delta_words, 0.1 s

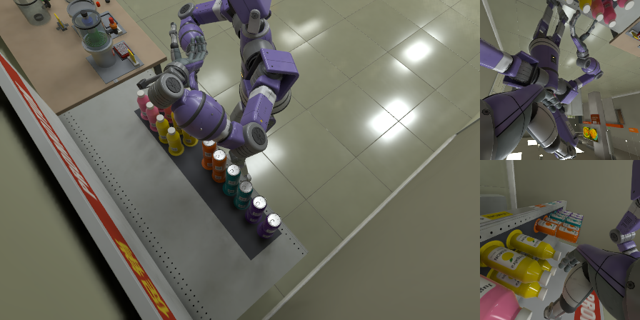R -192 1024 750, -72 36 -59, 64 3 -76, 78, tips 15 0 125, 22 93 126, 4 93 125, -13 93 122. L -116 609 674, -8 -35 93, -53 -78 -34, 77, tips 15 -1 125, 21 -92 125, 4 -93 126, -12 -93 122. Base. Camera 1214, 6 90 42, 100 -7 0

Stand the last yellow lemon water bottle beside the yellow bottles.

R left 21 up 49 near 10 tipaway 0 open 1t500500500i500500500m500501500r500500500 L right 0 tipaway 0t500500500i500500500m500500500r500500500 B500500500
